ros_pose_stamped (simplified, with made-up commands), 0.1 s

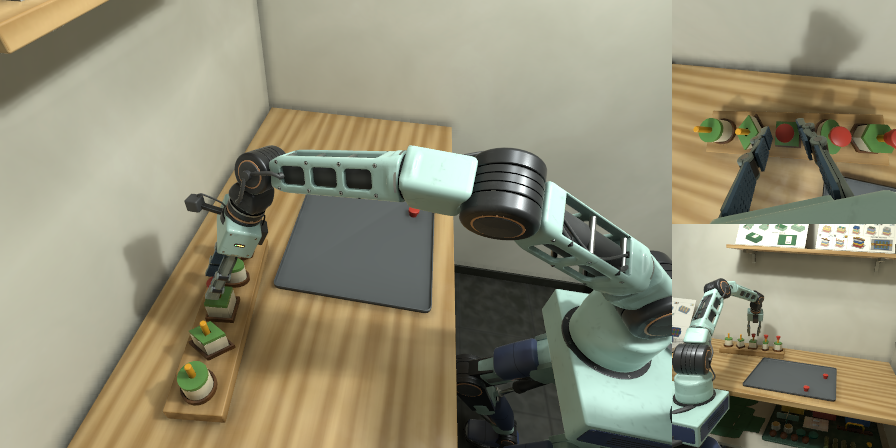R 776 40 964, 41 19 -89, 40 -91 -1, 45. Base. Camera 454 461 1606, 13 -69 -71, -98 -20 1
pose: {position: {x: 0.7757, y: 0.0401, z: 0.9641}, orientation: {x: -0.952, y: -0.200, z: -0.225, w: 0.050}}
gripper: {position: 0.0446}
base: {forward: 0.0000, left: 0.0000, turn_left: 0.000}

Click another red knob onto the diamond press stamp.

pose: {position: {x: 0.7684, y: 0.0362, z: 0.9681}, orientation: {x: -0.952, y: -0.201, z: -0.225, w: 0.050}}
base: {forward: 0.0000, left: -0.0001, turn_left: 0.000}
